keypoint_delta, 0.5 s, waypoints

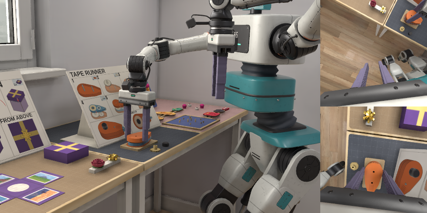R -77 382 1367, 0 100 0, -85 0 52, 65. L 168 176 1096, 0 100 0, -8 0 100, 38. Base. Camera 423, 0 19 98, 100 -2 0

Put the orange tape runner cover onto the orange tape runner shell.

R500513501491499505510499494 B500500500
